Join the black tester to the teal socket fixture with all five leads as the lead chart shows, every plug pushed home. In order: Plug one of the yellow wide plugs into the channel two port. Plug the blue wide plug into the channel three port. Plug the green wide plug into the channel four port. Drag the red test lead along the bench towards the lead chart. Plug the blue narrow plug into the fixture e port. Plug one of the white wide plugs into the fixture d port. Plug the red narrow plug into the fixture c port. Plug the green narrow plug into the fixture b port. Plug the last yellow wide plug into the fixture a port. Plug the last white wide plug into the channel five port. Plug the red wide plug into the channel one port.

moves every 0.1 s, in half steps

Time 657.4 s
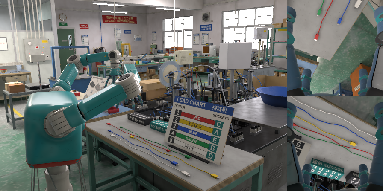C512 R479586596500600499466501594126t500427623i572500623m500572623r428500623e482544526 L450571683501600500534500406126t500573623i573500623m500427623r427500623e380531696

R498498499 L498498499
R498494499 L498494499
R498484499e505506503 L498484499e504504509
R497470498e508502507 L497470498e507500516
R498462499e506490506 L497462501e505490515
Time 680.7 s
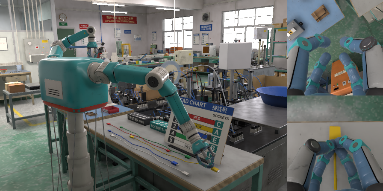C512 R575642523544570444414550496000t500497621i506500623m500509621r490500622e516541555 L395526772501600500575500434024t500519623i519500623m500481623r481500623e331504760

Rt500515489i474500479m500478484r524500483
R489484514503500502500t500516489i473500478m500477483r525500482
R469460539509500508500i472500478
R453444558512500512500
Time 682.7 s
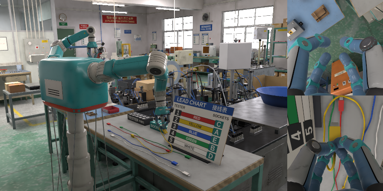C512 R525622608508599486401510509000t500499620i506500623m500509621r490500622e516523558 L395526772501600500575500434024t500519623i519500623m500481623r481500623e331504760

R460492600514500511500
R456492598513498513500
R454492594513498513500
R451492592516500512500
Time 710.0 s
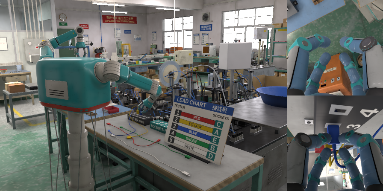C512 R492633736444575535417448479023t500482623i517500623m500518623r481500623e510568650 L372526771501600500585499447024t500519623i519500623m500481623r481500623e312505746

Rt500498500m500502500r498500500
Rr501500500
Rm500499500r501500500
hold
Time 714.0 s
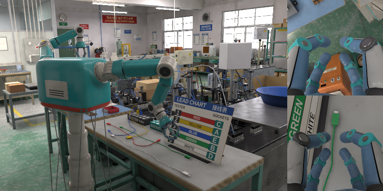C512 R542630585549571450414550487024t500481623i519500623m500519623r481500623e529530577 L372526770501600500585499447024t500519623i519500623m500481623r481500623e312505746

R542534457498500499500
R540534458
R541534459
R537530463
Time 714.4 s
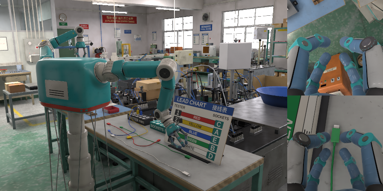C512 R551639575549570449414550486024t500481623i519500623m500519623r481500623e529533577 L372526770501600500585499447024t500519623i519500623m500481623r481500623e312505746

R523518477
hold
hold
L498498499
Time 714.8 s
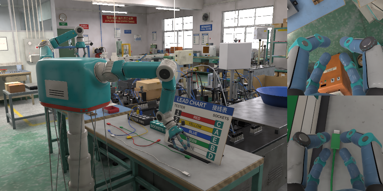C512 R552640574549571449414550486024t500481623i519500623m500519623r481500623e529534577 L372526771501600500585499447024t500519623i519500623m500481623r481500623e312505746

hold
hold
R500498500
hold
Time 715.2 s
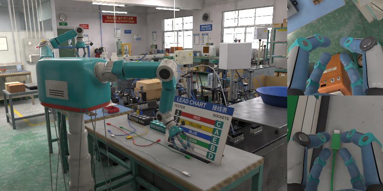C512 R553640574549571449414550486024t500481623i519500623m500519623r481500623e529534577 L372526770501600500585499447024t500519623i519500623m500481623r481500623e312505746

hold
R500516500
R502534501503502500500
R502536501
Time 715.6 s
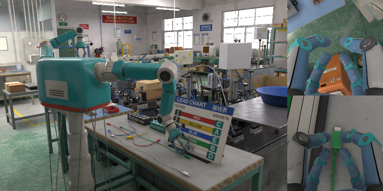C512 R553645574549571449414550488024t500481623i519500623m500519623r481500623e530537579 L372526770501600500585499447024t500519623i519500623m500481623r481500623e312505746

R500530500500502500500
R498522499
R497514500
R500512500
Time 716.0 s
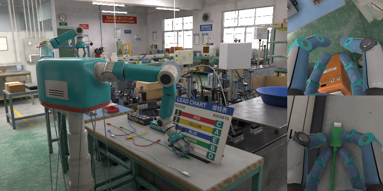C512 R553650574549571449414550488023t500481623i519500623m500517623r483500623e530542581 L372526770501600500585499447024t500519623i519500623m500481623r481500623e312505746

R500512500
Rm500503501
Rm500505502r495500502
Rm500507502
Rm500508503r493500503
Rt500504500i496500500m500502503r498500503
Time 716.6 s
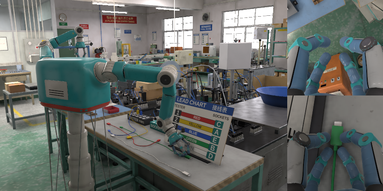C512 R553650574549571449415550488020t500481623i519500623m500514621r485500621e530543582 L372526770501600500585499447024t500519623i519500623m500481623r481500623e312505746

R501508498t500505500m500500502r500500502
R501510498i495500500r501500502
R501510496t500505500i495500500m500499502r502500502
R501510496t500505500i495500500m500505502r496500502
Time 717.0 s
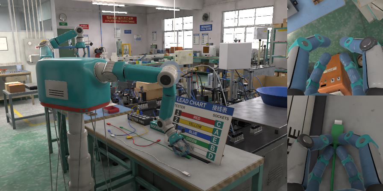C512 R553651574549571449415550488011t500486623i514500623m500511621r489500621e530543582 L372526771501600500585499447024t500519623i519500623m500481623r481500623e312505746

R501512496t500505500i495500500m500505502
R501514496t500505500i495500500
R501514496t500505500i499500500
Rt500505500i499500499
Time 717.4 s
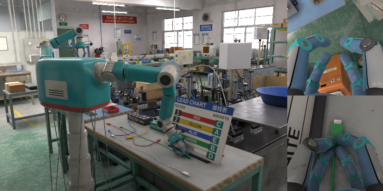C512 R553651574549570449415551488005t500491624i513500624m500510621r490500621e530544582 L372526771501600500585499447024t500519623i519500623m500481623r481500623e312505746

Rt500502499i495500498m500503502r497500502
Rt500507495i487500494m500496498r505500498
Rt500507495
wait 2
R501506496
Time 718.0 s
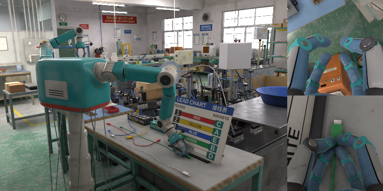C512 R553651574549570448415551488005t500492623i513500624m500510621r490500621e531544582 L372526771501600500585499447024t500519623i519500623m500481623r481500623e312505746

R501500496
R501494496502500501500
R501486496
R500478497m500495498
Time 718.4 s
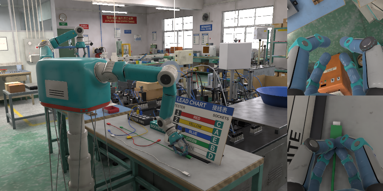C512 R553649574549571449414550488002t500495622i508500622m500510621r490500621e530542581 L372526770501600500585499447024t500519623i519500623m500481623r481500623e312505746

R498470499t500505498i491500495m500494498r507500497
R498464499t500506497i490500494m500493497r508500496
R501462498t500507497i488500494m500492496r509500496
R501476498t500507496i487500493m500490495r510500495
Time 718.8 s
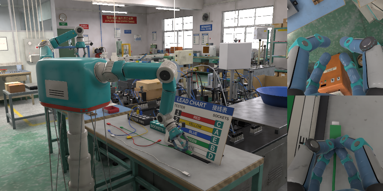C512 R553642574549571449414550488001t500496622i507500622m500510621r490500621e529536578 L372526770501600500585499447024t500519623i519500623m500481623r481500623e312505746

Rt500508496i486500492m500489494r511500494
R498498499t500509494i484500490m500488493r513500492
Rt500510494i483500489m500487492r514500491
Rt500510493i482500488m500485491r515500490
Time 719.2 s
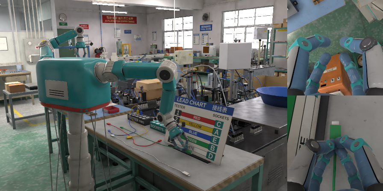C512 R553642574549571449414550488000t500496621i507500622m500509621r491500621e529535577 L372526770501600500585499447024t500519623i519500623m500481623r481500623e312505746

Rt500511493i481500487m500484490r516500490
Rt500512492i480500486m500483489r517500489
Rt500512492i479500485m500482488r519500488
Rt500513491i478500484m500481487r520500487
Rt500513491i477500483m500480486r521500486
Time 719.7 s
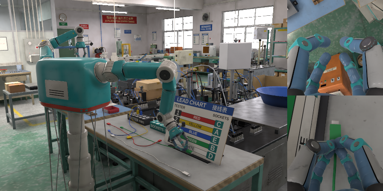C512 R553642574549571449414550488000t500497621i507500622m500509621r492500621e529535577 L372526770501600500585499447024t500519623i519500623m500481623r481500623e312505746

Rt500514490i476500482m500479485r521500485
Rt500515489i475500481r522500484
Ri474500480m500477483r523500483
R495492503502500501500t500513491i477500483m500480486r520500486
